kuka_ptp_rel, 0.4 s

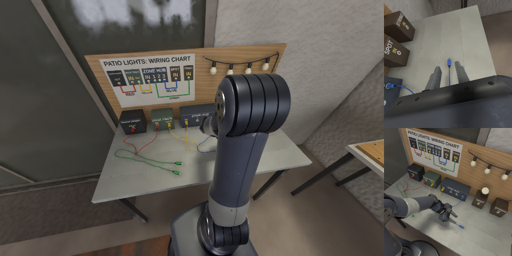R joints 15 20 113 114 -52 120, 373 -265 131, 1 -74 -67, -100 -1 -1, 36. Torso joints 428. Camera 17 106 661, 67 -24 -70, -35 -94 -1

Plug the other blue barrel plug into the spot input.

PTP_REL {A1 2.83, A2 8.85, A3 -4.82, A4 -0.41, A5 -1.15, A6 6.25}
